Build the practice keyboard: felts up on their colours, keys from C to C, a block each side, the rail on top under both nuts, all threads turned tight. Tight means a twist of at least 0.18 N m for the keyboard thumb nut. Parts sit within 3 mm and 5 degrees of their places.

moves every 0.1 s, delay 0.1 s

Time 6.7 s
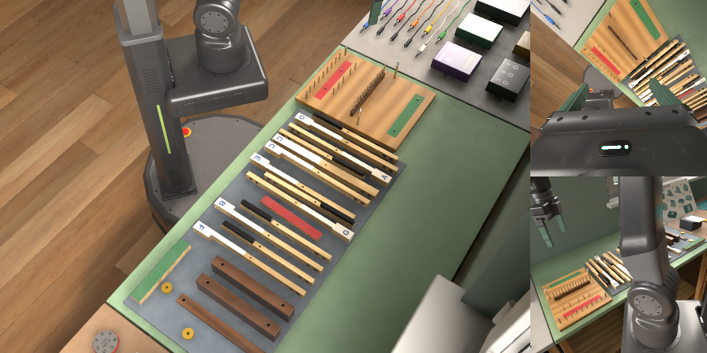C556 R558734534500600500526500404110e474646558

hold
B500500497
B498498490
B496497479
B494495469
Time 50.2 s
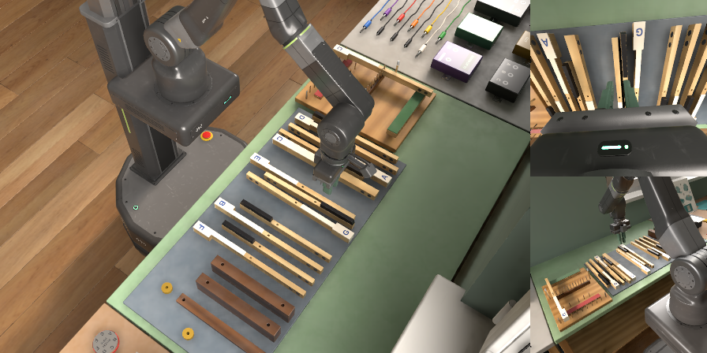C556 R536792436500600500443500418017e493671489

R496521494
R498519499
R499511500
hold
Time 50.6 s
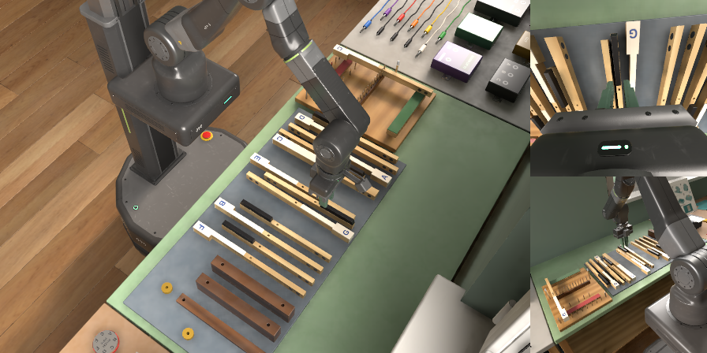C556 R535800434500600500443500418017e496675486

R500499501
hold
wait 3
R500500501
hold
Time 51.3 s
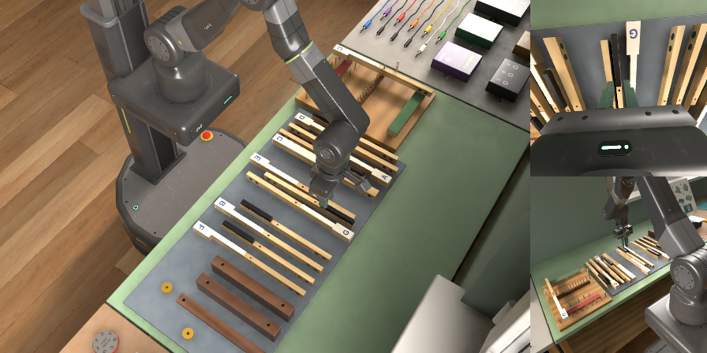C556 R535800434500600500443500418017e496675486

hold
hold
R499504501
R499509501
R500510501
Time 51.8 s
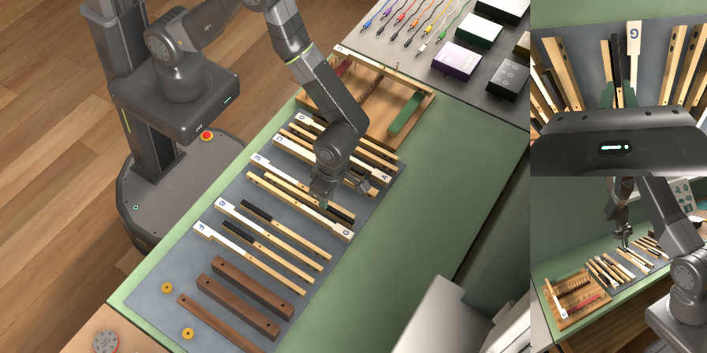C556 R535802434500600500443500418017e497675485

R500508501
R499508501
R499507501
R500504500
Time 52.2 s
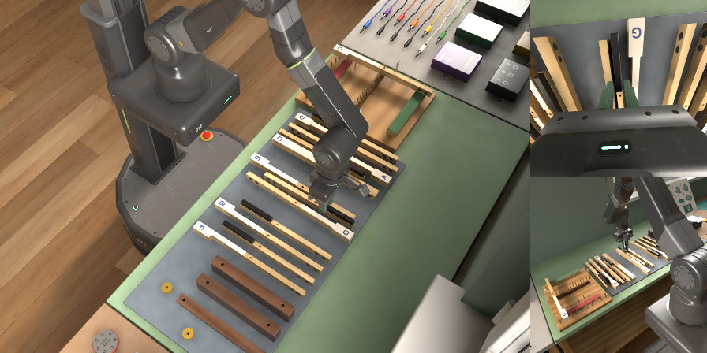C556 R535807435500600500443500418017e499678484

hold
hold
R499499501500500500483
hold
hold
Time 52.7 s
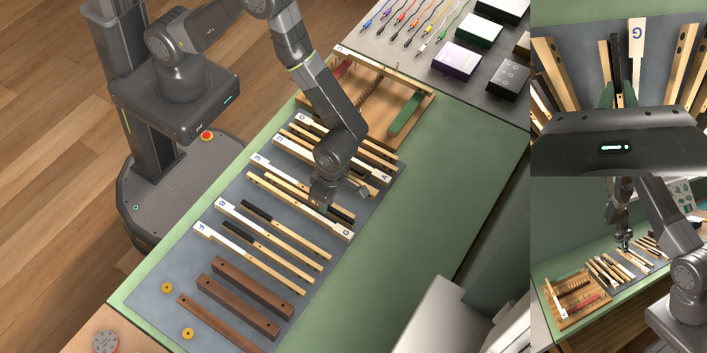C556 R535807435500600500443500418012e499678484

hold
hold
hold
R500486500
R500473500
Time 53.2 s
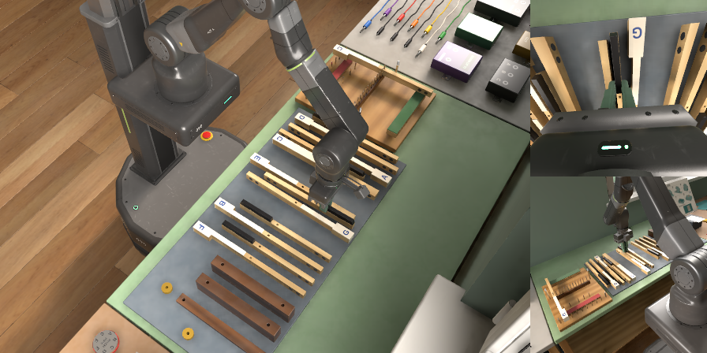C556 R535805434500600500443500418010e498677484

R499465501
R499463503
R502464508
R505468514500498500500
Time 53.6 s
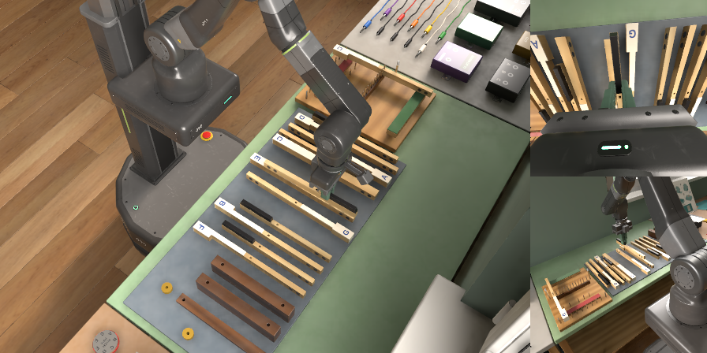C556 R535789436500600500443500418010e492669490

R507478521500490500500
R508489526500480501500
R510496531500472501500
R511498535501469500500
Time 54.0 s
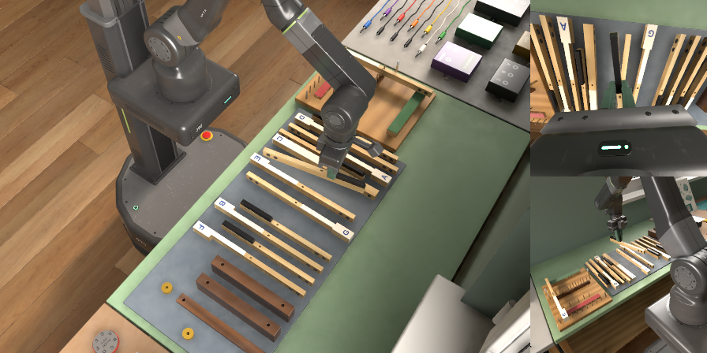C556 R539783447499600500468499405010e490665498

R511499537501468500500
R512499537500467500500
R513500537500467501500
R512499537500467501500
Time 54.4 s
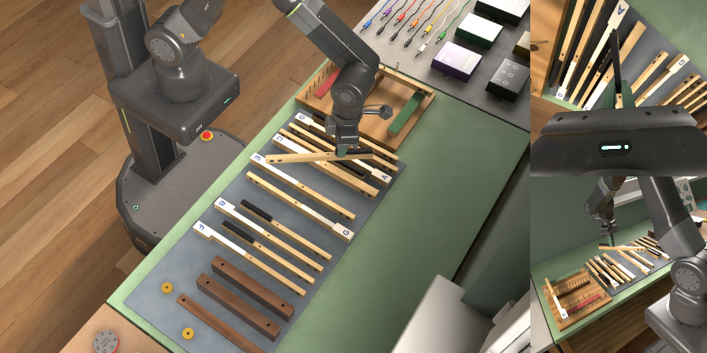C556 R545783463499600499518500402010e492663507

R512499537500467500500
R512499537500467500500
R512499537500468500500
R512499536500468500500
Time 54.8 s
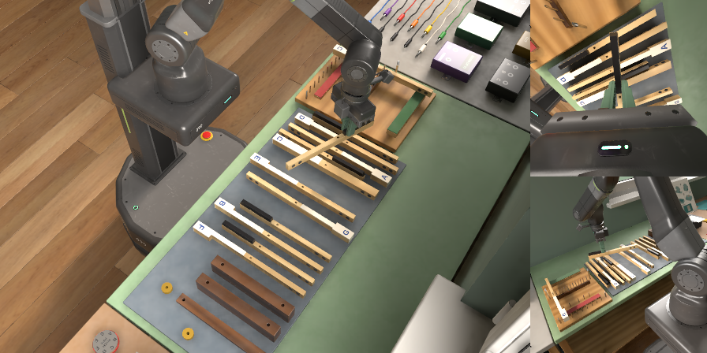C556 R551783480499600499564499423010e493662515

R512499536500467501500
R512499536500467501500
R512499537500467500500
R512499537500467499500
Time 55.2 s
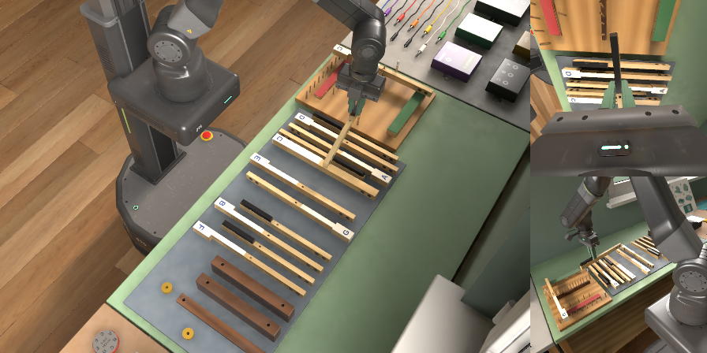C556 R557783496499600498594500466010e495662523

R511499536500468500500
R511499536500468500500
R512499536500467500500
R512499536500467500500
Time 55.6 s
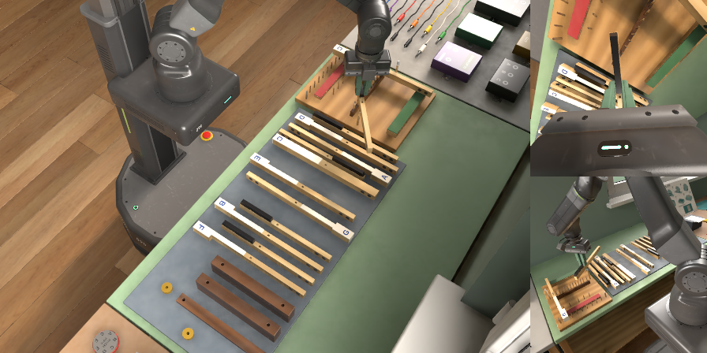C556 R563783512500600497599500516010e496662531

R512499537500467500500
R512499537500467499500
R512499536500468499500
R512499536500469499500
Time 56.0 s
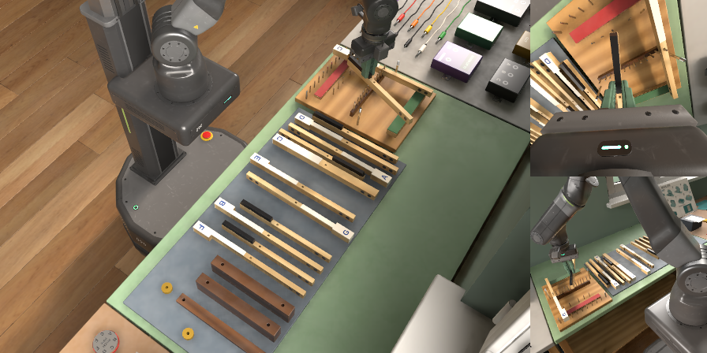C556 R568783529502600497578500563010e498664539

R512499537500475500500
R512500537500484500500
R510503531501492499500
R507508524
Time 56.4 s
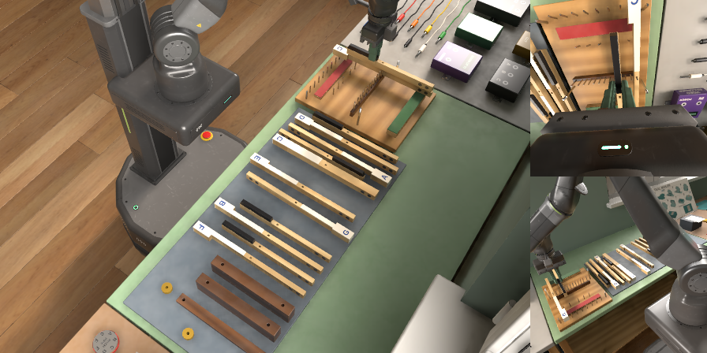C556 R574784545503600498558500582010e501666546

R505513515
R502515507
R500510502500500500500
hold
